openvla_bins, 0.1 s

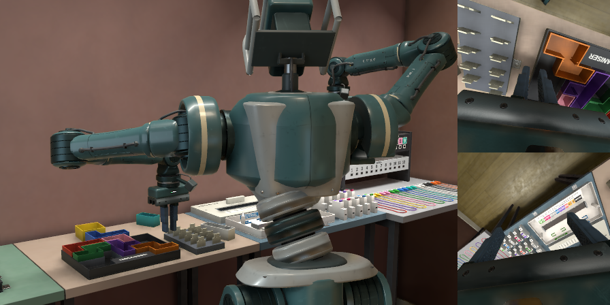R 334 -53 1701, 0 99 15, -97 3 -24, 110. L -170 212 1569, 0 99 15, -77 9 -64, 16. Base. Camera 516, 0 -99 -15

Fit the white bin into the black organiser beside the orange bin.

128 128 128 128 128 128 255 141 126 142 128 123 127 37 128 128 128
